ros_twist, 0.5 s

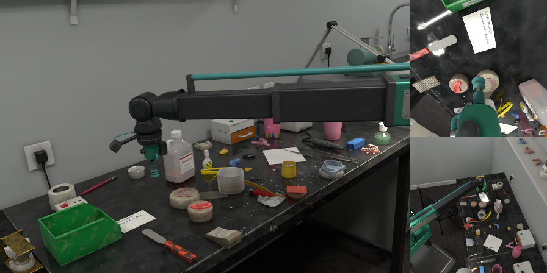R 237 876 122, 0 0 -100, 75 66 0, 40. Camera -683 634 519, 95 10 -30, 8 -99 -8

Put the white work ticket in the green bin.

twist: {linear: {x: -0.052, y: 0.128, z: -0.067}, angular: {x: 0.00, y: 0.00, z: 0.00}}
gripper: {position: 0.040}
